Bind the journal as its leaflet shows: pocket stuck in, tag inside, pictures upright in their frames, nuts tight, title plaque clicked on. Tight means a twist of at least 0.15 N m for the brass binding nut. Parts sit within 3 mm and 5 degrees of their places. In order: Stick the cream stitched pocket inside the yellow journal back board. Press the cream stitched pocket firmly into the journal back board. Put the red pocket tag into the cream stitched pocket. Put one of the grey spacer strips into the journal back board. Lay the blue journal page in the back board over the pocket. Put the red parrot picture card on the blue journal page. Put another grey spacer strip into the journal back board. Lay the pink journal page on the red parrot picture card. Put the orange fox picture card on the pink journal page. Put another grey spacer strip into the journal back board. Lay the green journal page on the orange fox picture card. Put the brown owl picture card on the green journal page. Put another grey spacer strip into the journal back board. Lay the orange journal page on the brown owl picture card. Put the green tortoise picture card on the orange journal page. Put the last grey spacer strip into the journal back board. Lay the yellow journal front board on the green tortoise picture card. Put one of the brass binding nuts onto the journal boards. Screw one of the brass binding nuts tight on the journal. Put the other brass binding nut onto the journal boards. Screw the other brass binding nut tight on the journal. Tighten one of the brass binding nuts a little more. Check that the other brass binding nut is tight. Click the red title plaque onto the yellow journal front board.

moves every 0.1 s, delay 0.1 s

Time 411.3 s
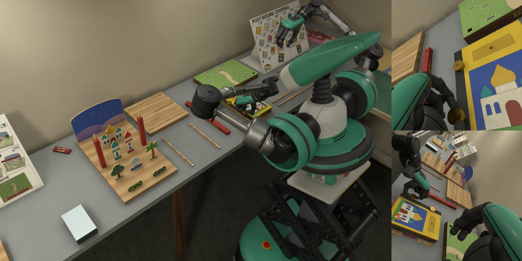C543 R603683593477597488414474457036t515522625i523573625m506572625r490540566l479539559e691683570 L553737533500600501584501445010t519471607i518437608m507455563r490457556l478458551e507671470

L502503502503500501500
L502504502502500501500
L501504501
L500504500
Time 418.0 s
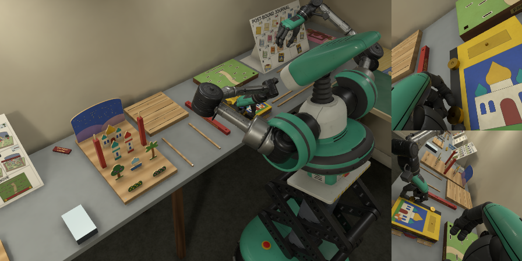C543 R603683593477597488414474457036t515522625i523573625m506572625r490540566l479539559e691683570 L554740534500600500584500446015t517474606i517432608m507456574r490460566l479462559e508670472

L500500500500508500500t500503500i501505500
L499500500500518500500t500501499i500501499l500499500e493496484
L499500500500536500500t500497498i500502498m500500498r500499498l500499498
L499500500500551500500t501490497i501507496m500500497r500500497l501500497
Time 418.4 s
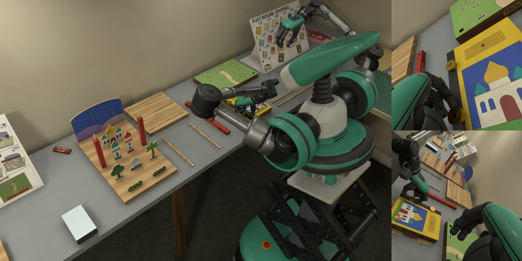C543 R603683593477597488414474457036t515522625i523573625m506572625r490540566l479539559e691683570 L553740534500600500577500436013t517475606i518437608m507456574r490460566l479461559e507670469

L499499500500557500500m500500497r500500497l501499497e479508446
L499499500501556500500i501507498m500500497r500500497l501499498
L499499500501551499500m500500497r500500497l500500498e492502463
L499499501501546499500t500492497i501509497m500500497r500500497l500500498
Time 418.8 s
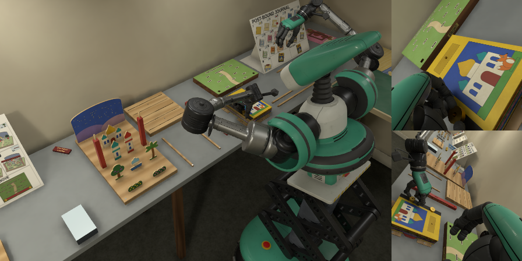C543 R603682593477597488414474457036t515522625i523573625m506572625r490540566l479539559e691682569 L553740534499600499514499401010t518472606i518437607m507456570r490460562l479460556e499672450

L499499501501542499500m500500497r500500497l500500498
L499500501501541499500m500500497r500499497l500499498
L500500501501540500500e496522503
L500500501500541500500i502509496m500500497r500499498l500499498e496535511
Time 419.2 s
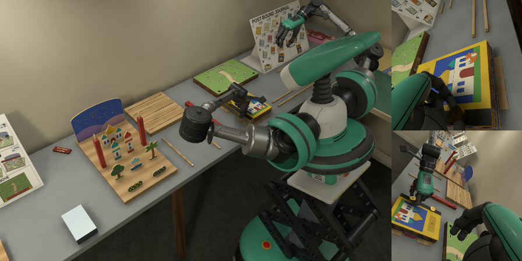C543 R603683593477597488414474457036t515522625i523573625m506572625r490540566l479539559e691683569 L554740534499600500455500411009t518471607i518437608m507456566r490459559l479460553e498674444

L500500501499547500500e498541520
L500500501499555499500
L500500500500560499500m500499499r499499499l500499499
L500500500500562499500e515512548
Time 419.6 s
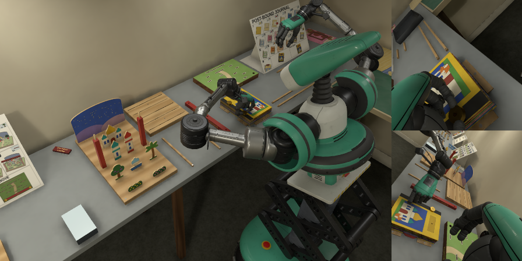C543 R603683593477597488414474457036t515522625i523573625m506572625r490540566l479539559e691683570 L554740534498600500410499457009t518471607i518437608m507456564r490459557l478459551e497688451

L500500500499562499500
L500500500499561500500e524498551
L500500500499553500500
L500500500499542501500e520494532
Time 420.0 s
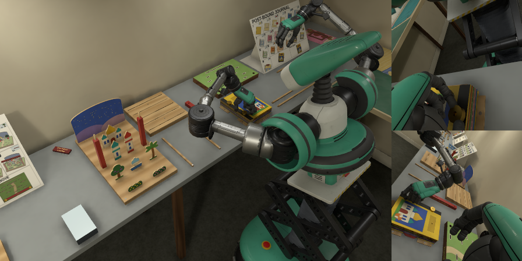C543 R603682593477597488414474457036t515522625i523573625m506572625r490540566l479539559e691683569 L554740534500600501405500530009t517470606i518436608m507455563r490458556l478458551e504691470

L499500500499525500500
L499500500500511500500
hold
hold
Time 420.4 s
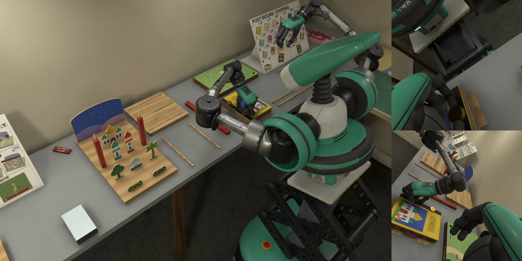C543 R603683593477597488414474457036t515522625i523573625m506572625r490540566l479539559e691683570 L554740534500600501431500572009t517470606i518436608m507455563r490458556l478458551e510690479

hold
L499499500t501496498i501506497
L499499500499499501500t500499500i500501500
L499499500499493500500t500501500i500499500
L499500500500483500500t500502500i500499500
L499500500500465500500t500503501i500498500e484500475
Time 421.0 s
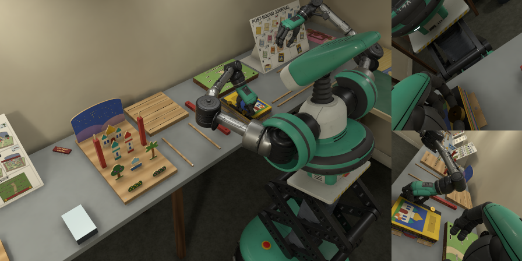C543 R603683593477597488414474457036t515522625i523573625m506572625r490540566l479539559e691683570 L554740534500600500429500570010t517471607i518435608m507455563r490458556l478458551e509690479

L499500501500450500500t500503500i500498500
L499499500500441499500t499505500i499494499m500501503r500501502l500501502e476496453
L499499500500439499500i499494499m500501507r500501504l500501503
L499499499500439499500t500503500i499496500m500502507l501502506e483489449
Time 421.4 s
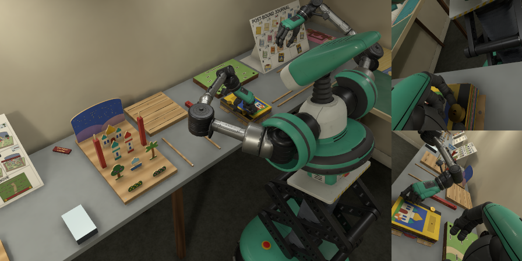C543 R603683593477597488414474457036t515522625i523573625m506572625r490540566l479539559e691683570 L554740535499600500401499516016t517475607i518431608m507456564r490458557l478458551e502690465

L499499499501440499500i499500500m500500506r500501506l501501503
L500498499501445499500m499500505e494476462
L501499499501452499500r500501505l500500502
L501499500501456500500m500500502r500500502
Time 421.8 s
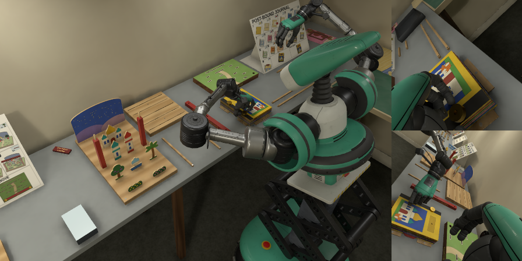C543 R603682593477597488414474457036t515522625i523573625m506572625r490540566l479539559e691683570 L553740534499600500421499439020t517477607i517428608m506457572r490460563l478460556e497683447

L501500499500457500500r500500502
L501500499500458500500l500500502e501494500
L501500499500457500500
L500500499500452500500
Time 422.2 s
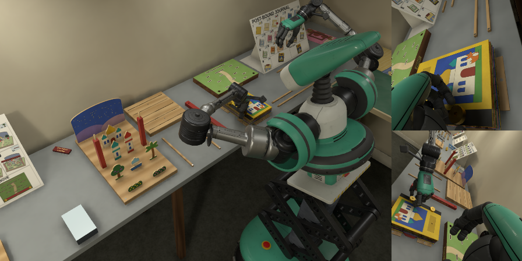C543 R603683593477597488414474457036t515522625i523573625m506572625r490540566l479539559e691683570 L553740534500600500463499407020t517478607i517429608m506457574r490460566l478460558e497677444

L500500500500448500500l501501501
L500500500500444501500e513490546
L501499500500442501500
L501499500500449501500
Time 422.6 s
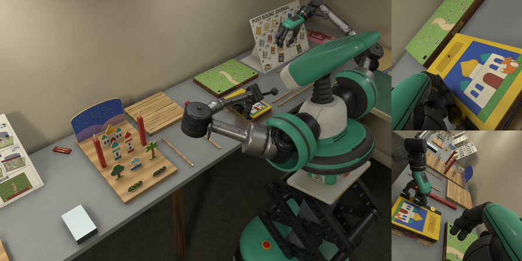C543 R603683593477597488414474457036t515522625i523573625m506572625r490540566l479539559e691683569 L553740534501600500529500404020t517478607i517429608m506457574r490460566l478461560e500675455

L501500499499461501500e519498540
L500500499499478501500
L500500499499491501500
L500499500
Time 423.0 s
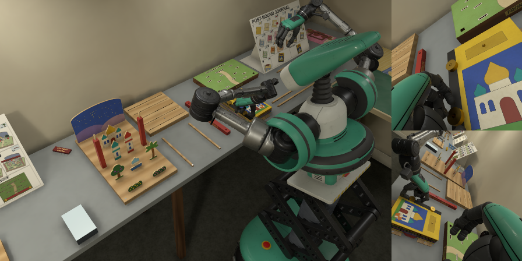C543 R603683593477597488414474457036t515522625i523573625m506572625r490540566l479539559e691683570 L554740534501600501582500442020t517477607i517429608m506457574r490460566l479461560e506674470

hold
hold
L500499499t501495500i501505500
hold
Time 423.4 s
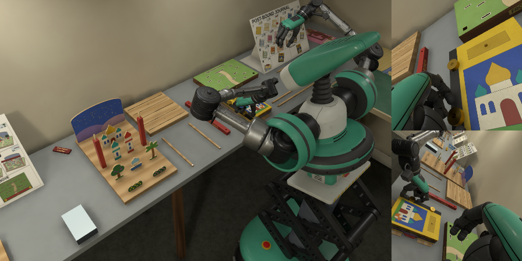C543 R603683593477597488414474457036t515522625i523573625m506572625r490540566l479539559e691683570 L554740534500600501583500444020t517477607i517429608m506457574r490460566l479461560e507674471

Li501505500
L500500499500502500500i500505500
L500501500500508500500t499503500i500501500
L500500500500518500500t499501499i500501499m500500499r500500499l500500499
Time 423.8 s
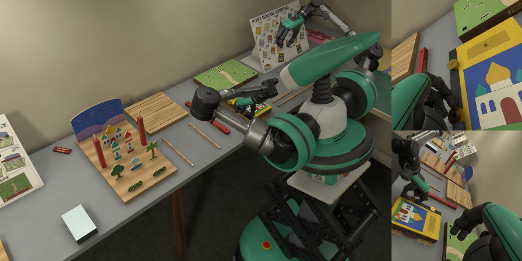C543 R603683593477597488414474457036t515522625i523573625m506572625r490540566l479539559e691683570 L554740534500600500582500442012t518473607i518436608m506457574r490460566l479461560e507674471

L500500500500536500500t500495498i501506498m500500497r500500497l500500497e484501466
L499500500500551500500t501490497i502509497l501500497
L499499500500558500500i501508497m500500497r500500497e481507446
L499499500501559500500t500491497i501508497m500500497r500500497l501499497e487505451
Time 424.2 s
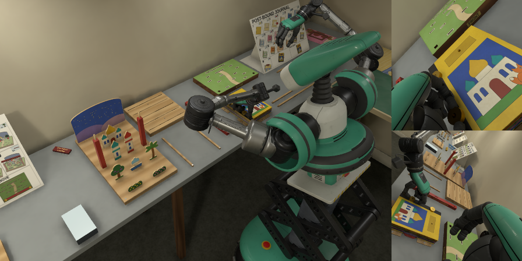C543 R603682593477597488414474457036t515522625i523573625m506572625r490540566l479539559e691683570 L554740534500600499540499408010t517472606i518438607m507457571r490460564l479461557e501675459

L499499500501553499500m500500497e493499463
L499499500501547499500m500500497r500500497l500500498
L499500501501543499500i502509496m500500497r500499497l500500498
L499500501501542499500
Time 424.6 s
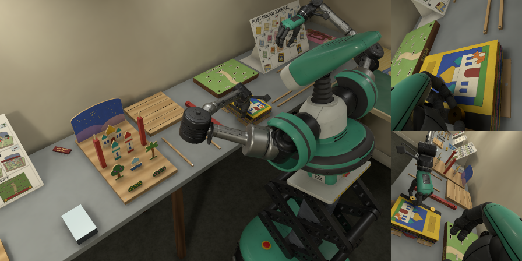C543 R603683593477597488414474457036t515522625i523573625m506572625r490540566l479539559e691683569 L554740534499600499470499405009t518471607i518437608m507457567r490460560l479460554e498675444

L499500501501542499500m500500497r500499498l500499498e499511506
L499500501500543500500
L499500501500549500500m500499498r500499498
L499500501500555499500e505521535
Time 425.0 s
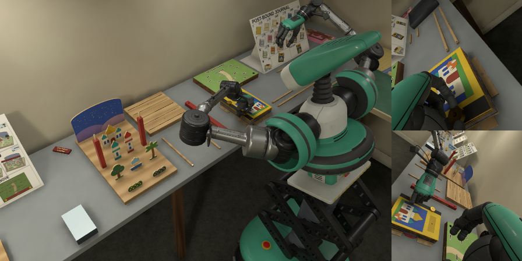C543 R603682593477597488414474457036t515522625i523573625m506572625r490540566l479539559e691683569 L554740534498600500421499438009t518471607i518437608m507457564r490459558l478459552e497680446

L500500501500559499500t500494497i501509496m500499499r500499499l500499499
L500500501500561500500e516511550
L500500500499561500500m500499499r499499499
L500500500499560500500e525503550
